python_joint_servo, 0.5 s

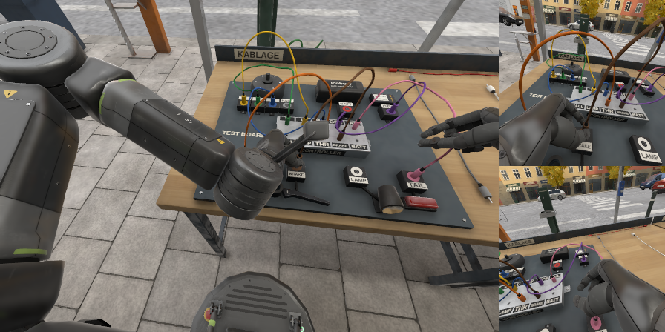R joints 126 95 -106 132 71 -51 87, 456 -306 129, 31 60 -74, 89 -46 1, 2, tips 15 35 124, 16 59 125, 6 43 74, -10 40 66, -22 39 60. L joints 111 19 -103 133 38 -85 161, 423 -58 71, 27 -61 -74, -92 -39 -1, 1, tips 14 -36 125, 16 -59 126, 7 -44 65, -10 -42 59, -21 -41 53. Torso joints 188. Base. Camera 148 8 419, 57 9 -82, 12 -99 -2
right.servo_j([2.198, 1.654, -1.848, 2.307, 1.238, -0.887, 1.518])
right.gripper.move(0.002)
right.move_thumb(0.015, 0.035, 0.124)
right.move_index(0.016, 0.059, 0.125)
right.move_middle(0.006, 0.043, 0.074)
right.move_ring(-0.010, 0.040, 0.066)
right.move_little(-0.022, 0.039, 0.060)
left.servo_j([1.937, 0.326, -1.804, 2.328, 0.659, -1.490, 2.805])
left.gripper.move(0.001)
left.move_thumb(0.014, -0.036, 0.125)
left.move_index(0.016, -0.059, 0.126)
left.move_middle(0.007, -0.044, 0.065)
left.move_ring(-0.010, -0.042, 0.059)
left.move_little(-0.021, -0.041, 0.053)
torso.move(0.188)
base.move(0.000, 0.000, 0.000)

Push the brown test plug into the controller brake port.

right.servo_j([2.197, 1.655, -1.849, 2.307, 1.237, -0.886, 1.518])
right.move_thumb(0.015, 0.034, 0.124)
right.move_index(0.016, 0.059, 0.126)
right.move_little(-0.021, 0.039, 0.060)
left.servo_j([1.881, 0.332, -1.788, 2.323, 0.621, -1.511, 2.779])
left.gripper.move(0.000)
left.move_thumb(0.016, -0.047, 0.122)
left.move_index(0.017, -0.050, 0.124)
left.move_ring(-0.010, -0.043, 0.058)
